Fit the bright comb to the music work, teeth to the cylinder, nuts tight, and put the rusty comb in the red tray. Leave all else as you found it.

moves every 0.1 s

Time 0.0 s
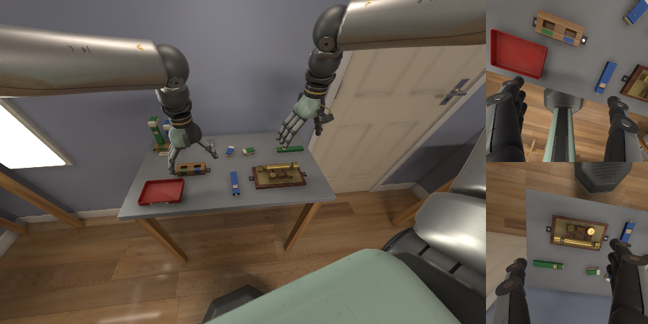C546 R552584368500600499405500468126t500425645i523574647m500574647r477574647e596497308 L458595352500600501595500532126t500576645i523426647m500426647r477426647e419506289

R499499498 L499499498
R499497498 L499497498
R499491498e498493502 L499492499e502494501
R500484499e498485502 L500484499e502486502
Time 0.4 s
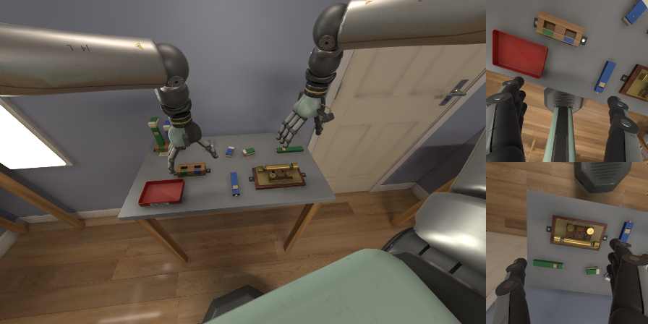C546 R552584368500600499405500468126t500425645i523574647m500574647r477574647e596498308 L458594352500600500595500532126t500576645i523426647m500426647r477426647e419507288

R500478499e497479502 L500478498e502481501
R499474498e496478501 L499474498e502479500
R499475498e497479501 L499476498e502480501
R499477499e497479502 L499477499e502480501
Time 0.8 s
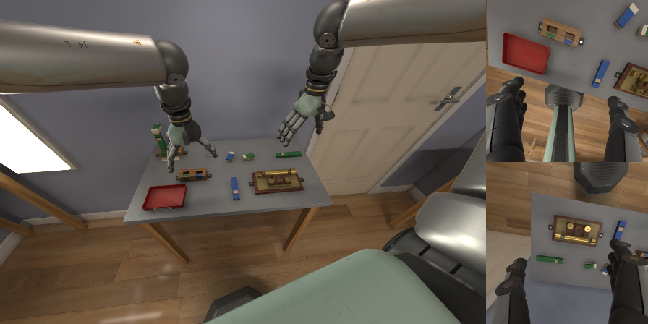C546 R552582368500600499405499468126t500425645i523574647m500574647r477574647e595497307 L458593352500600501595500532126t500576645i523426647m500426647r477426647e419505288

R500479499e498480502 L500480499e502481502
R500478499e498480502 L500479499e502481502
R499479498e498480502 L499480498e501482502
R499478498e497479502 L499478498e501480501
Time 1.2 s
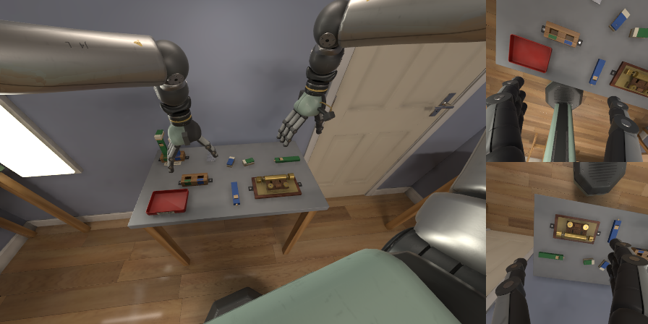C546 R552583368500600499405499468126t500425645i523574647m500574647r477574647e595498307 L458593352500600501595500532126t500576645i523426647m500426647r477426647e419506288

R499479498e497480502 L499479498e502480501
R499480498e498481503 L499480498e502482502
R499483499e499482504 L500483498e501484503
R500489499e499487504 L500490499e500489503
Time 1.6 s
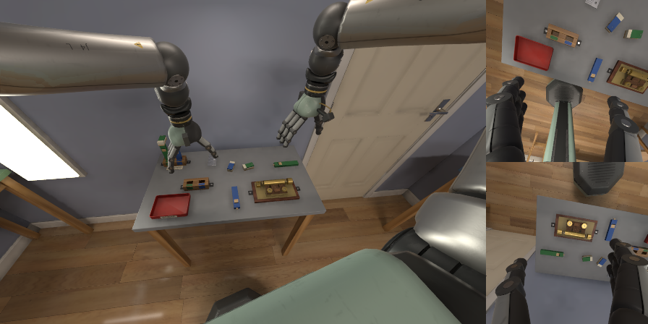C546 R552584368500600499405500468126t500425645i523574647m500574647r477574647e596498308 L458594352500600501595500532126t500576645i523426647m500426647r477426647e419507288

hold
hold
R499499498 L499499498
hold
hold
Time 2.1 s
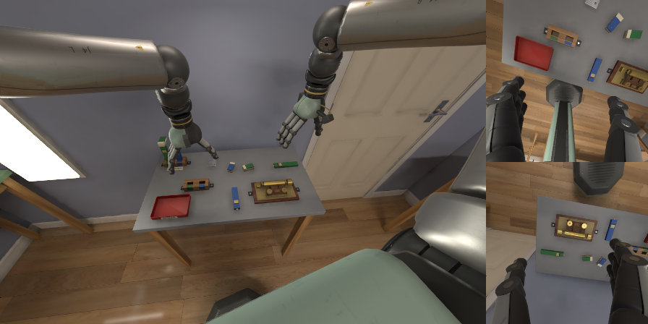C546 R552584368500600499405500468126t500425645i523574647m500574647r477574647e596498308 L458595352500600500595500532126t500576645i523426647m500426647r477426647e419506288

B502500497
B509499486
B519497471
B530495455
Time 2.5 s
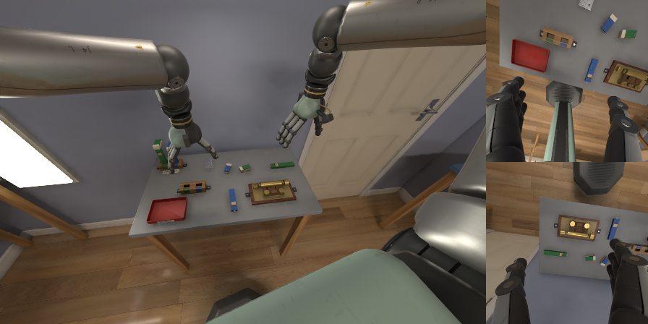C545 R552584368500600499405500468126t500425645i523574647m500574647r477574647e597498310 L458595353500600501595499532126t500576645i523426647m500426647r477426647e421506293

B538494444
B543493436
B545493433
B545492431
